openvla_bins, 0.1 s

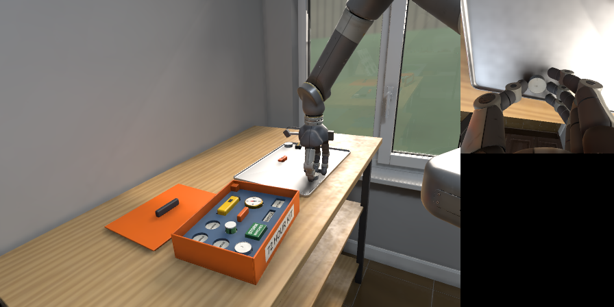R 292 63 1045, 9 93 35, 47 -35 81, 36, tips 0 -31 176, 30 28 178, 0 28 179, -30 29 178. Base. Camera 484, -9 -93 -35

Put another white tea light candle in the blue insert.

128 128 128 128 128 128 33 128 130 127 128 127 127 128 126 127 128 128 128 128 128 128
